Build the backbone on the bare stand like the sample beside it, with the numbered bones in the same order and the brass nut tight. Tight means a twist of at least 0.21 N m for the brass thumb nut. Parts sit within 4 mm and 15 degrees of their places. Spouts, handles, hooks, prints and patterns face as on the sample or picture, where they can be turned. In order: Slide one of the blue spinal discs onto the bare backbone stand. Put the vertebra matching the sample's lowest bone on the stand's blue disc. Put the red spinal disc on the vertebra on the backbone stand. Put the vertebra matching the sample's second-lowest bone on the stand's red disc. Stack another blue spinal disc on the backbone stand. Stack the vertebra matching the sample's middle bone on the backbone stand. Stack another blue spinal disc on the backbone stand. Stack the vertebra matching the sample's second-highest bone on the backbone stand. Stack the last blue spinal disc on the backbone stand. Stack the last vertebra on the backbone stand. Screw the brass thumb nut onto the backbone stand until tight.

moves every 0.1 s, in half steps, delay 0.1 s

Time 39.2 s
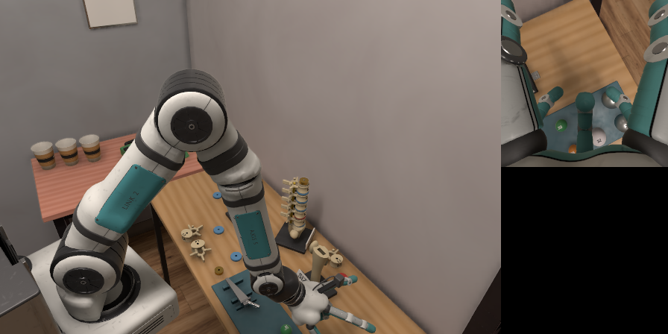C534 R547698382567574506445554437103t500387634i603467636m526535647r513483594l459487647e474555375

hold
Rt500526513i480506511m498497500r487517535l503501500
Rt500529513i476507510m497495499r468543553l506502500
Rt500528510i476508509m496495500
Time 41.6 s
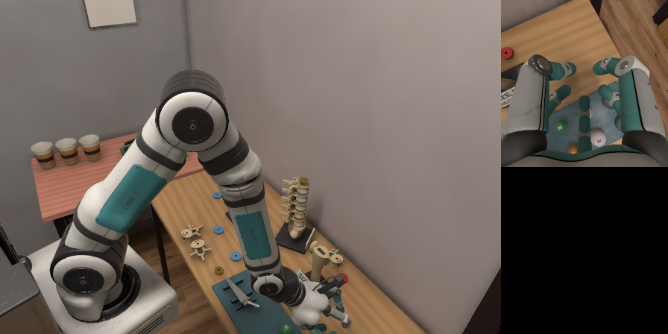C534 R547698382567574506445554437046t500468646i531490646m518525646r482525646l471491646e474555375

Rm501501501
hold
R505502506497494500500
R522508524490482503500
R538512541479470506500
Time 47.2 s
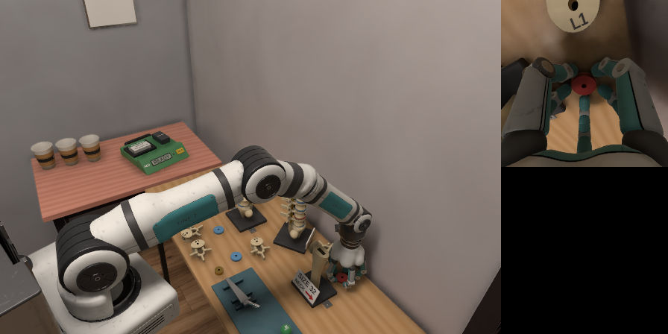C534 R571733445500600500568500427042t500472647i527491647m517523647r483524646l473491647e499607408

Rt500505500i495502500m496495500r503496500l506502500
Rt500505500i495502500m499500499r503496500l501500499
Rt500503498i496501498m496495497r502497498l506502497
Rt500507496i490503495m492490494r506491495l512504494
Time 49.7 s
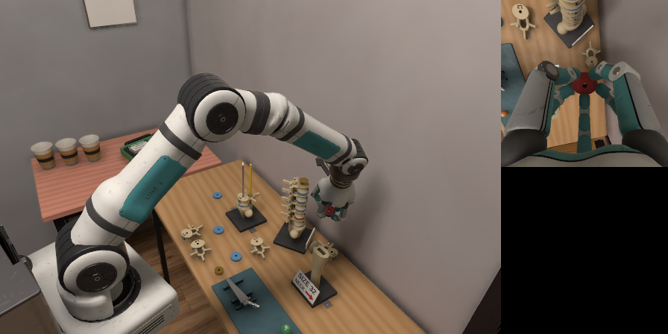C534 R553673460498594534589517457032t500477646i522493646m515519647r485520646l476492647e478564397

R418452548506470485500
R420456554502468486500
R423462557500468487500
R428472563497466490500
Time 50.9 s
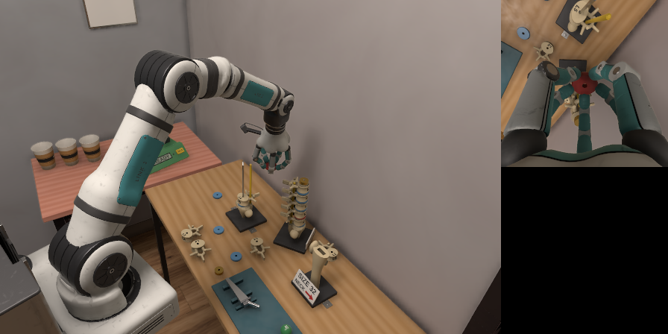C534 R512662501496598518596498529032t500477646i522493646m515520647r485520646l476493647e457559413

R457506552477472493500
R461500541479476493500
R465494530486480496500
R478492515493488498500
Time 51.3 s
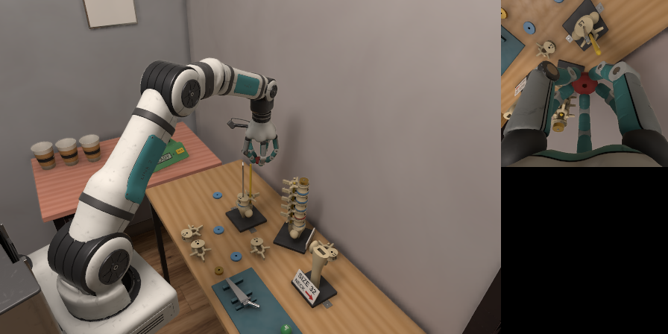C534 R503663511499600502588500547032t500477646i522493646m515520647r485520646l476493647e456567425

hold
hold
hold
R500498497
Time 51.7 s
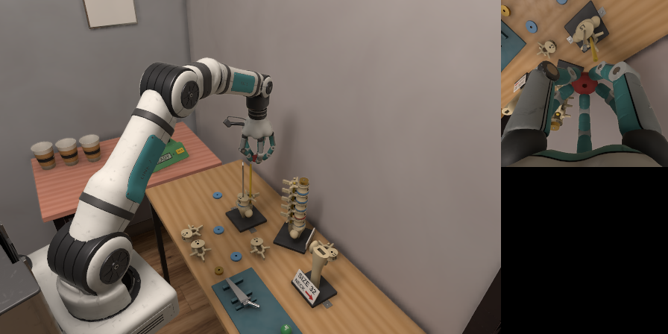C534 R501662513500600500587501550032t500477646i522493646m515520647r485520646l476493647e454569427

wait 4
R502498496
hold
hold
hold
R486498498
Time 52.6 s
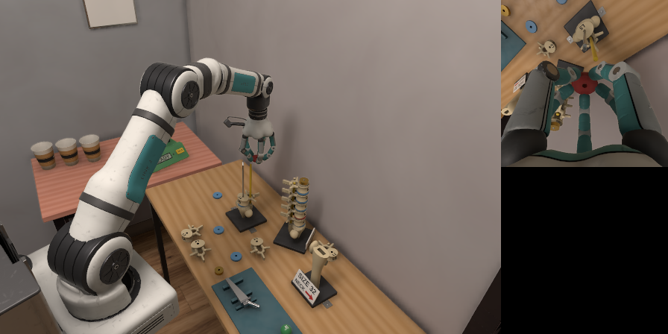C534 R501663513500600500587501550032t500477646i522493646m515520647r485520646l476493647e455569427

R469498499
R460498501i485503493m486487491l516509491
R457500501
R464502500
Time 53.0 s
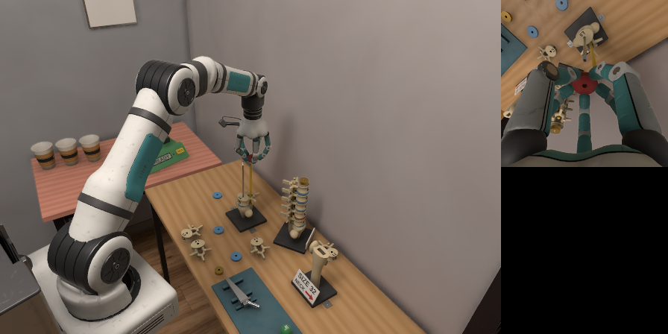C534 R496663513500600500587500550032t500477646i522493646m515520647r485520646l476493647e452567427

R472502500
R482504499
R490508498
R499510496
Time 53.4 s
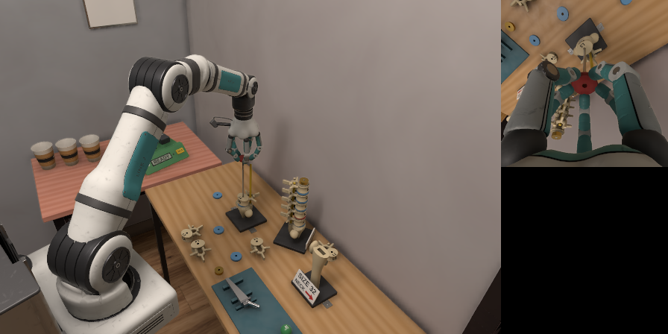C534 R490664514500600500587500550032t500477646i522493646m515520647r485520646l476493647e449566427

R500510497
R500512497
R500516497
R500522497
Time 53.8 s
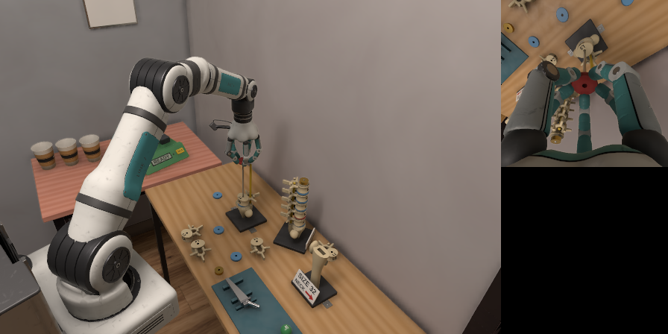C534 R489667514499600500587501550032t500477646i522493646m515520647r485520646l476493647e450567427

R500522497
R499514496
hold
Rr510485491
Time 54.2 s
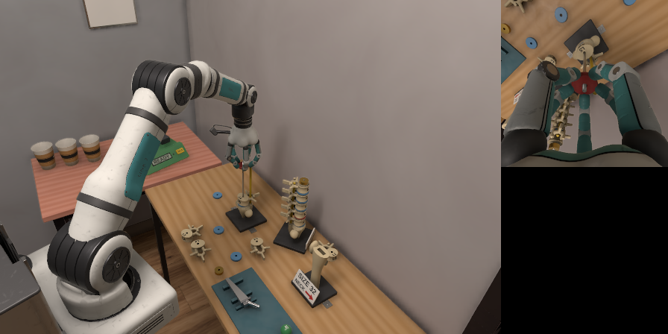C534 R489671514499600500587501550032t500477646i522493646m515520647r485520646l476493647e450568429

hold
Rt500496499i499500501m502502500r498502500l501500500
hold
Rt500496499m502503500r498503500l501500500
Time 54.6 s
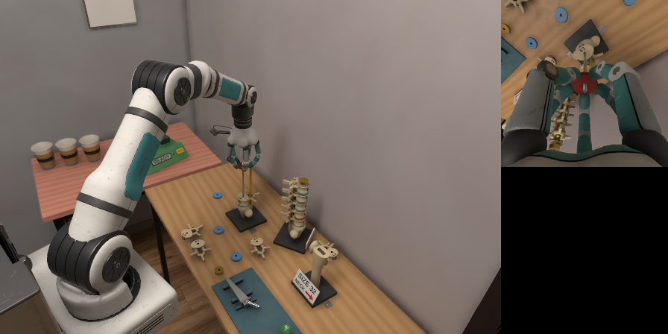C534 R489671514500600500587501550035t500476646i523492647m516521647r485521646l475492647e450568429

Rt500495499i497501499m501503500r498503500
Rt500494500m501503499r498503499
Rt500492500m502503499
Rt500491501i498501499r498503499
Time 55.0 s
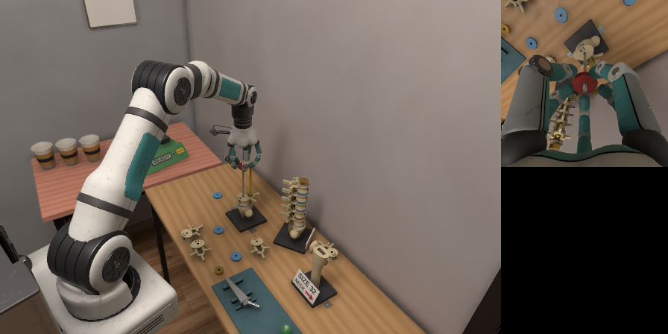C534 R489671514500600500587501550044t500469645i523492648m518524646r482524646l475492647e450568429

hold
hold
hold
R500498497505500491500
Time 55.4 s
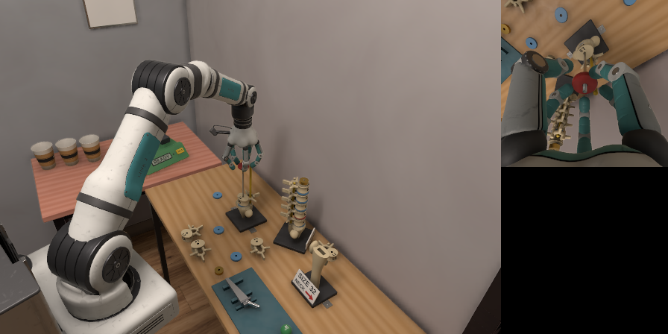C534 R489671514499600500587501550053t500462646i523492647m519525646r481527645l475492647e450568429

R499500496511500481500
R495502494514500476500
R495504494516500472500
R498504494518500468500
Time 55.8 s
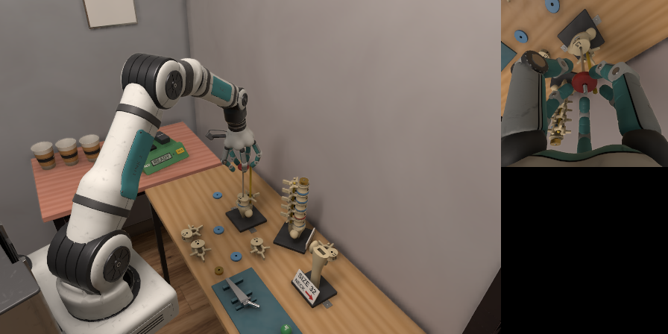C534 R489672514513599507586485549053t500462646i523492647m519525646r481527645l475492647e447564426

R495502494519500467500
R495504494518500468500
R495506494517500471500
R496506495517500471500
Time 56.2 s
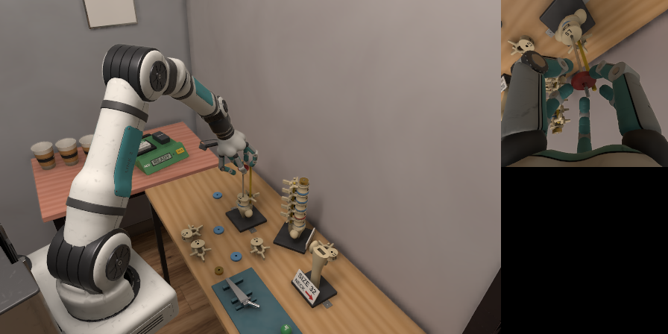C534 R489673513536591520579459546053t500462646i524492647m519525646r481527645l476492647e440558421

R496508495516500472500
R496530495511498481500
R499554496
R502564499
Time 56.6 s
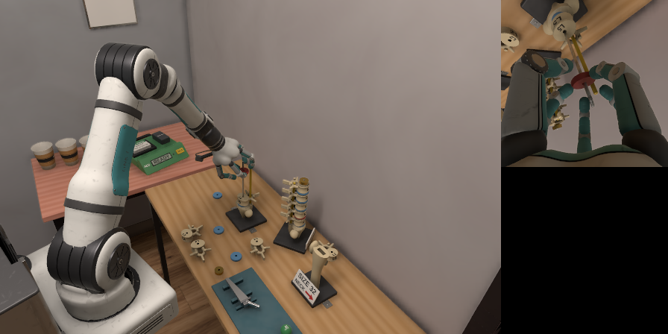C534 R488678513550582528571443542053t500462646i523493647m519525646r481527645l476492647e437557421

R502566499
R502566496
R502564496
R500560497
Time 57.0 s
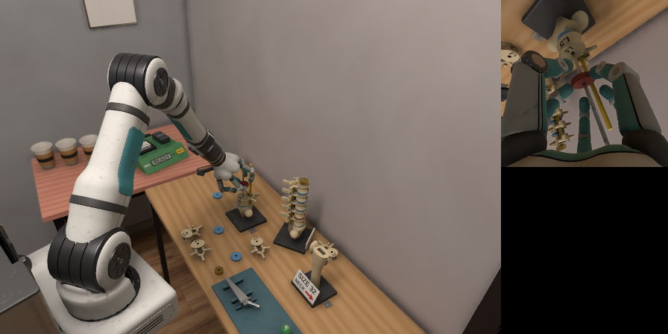C534 R488693513550582528571443542053t500462646i523492647m519525646r481527645l476492647e439564429

R500554497
R500538497
R500520497
R500506497
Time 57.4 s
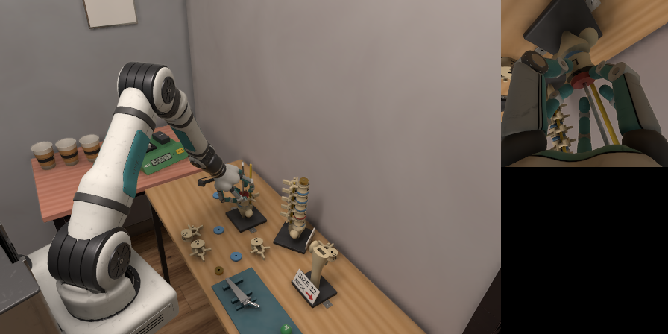C534 R488703513550582528571443542053t500462646i523493647m519525646r481527645l476492647e440570434

Rt500493501m503504501r496505501
hold
Ri499500500m503504501l501500500
Ri503499500m503504501r497505501l497499500
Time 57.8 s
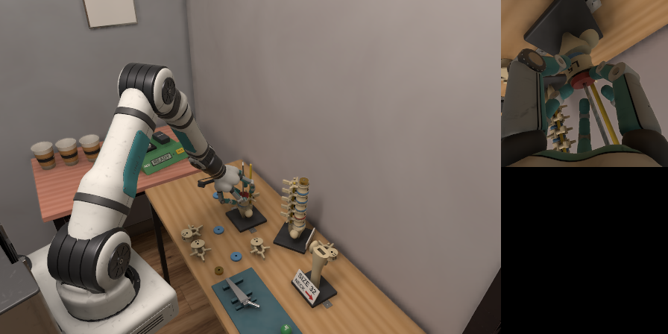C534 R488703513550582528571443542062t500456646i523493647m521528647r478531646l476492647e441571435

Rm503504500r497505500
Rm503504500r497505500
Ri503499499m503504500l497499499
Rm503504500l497499499
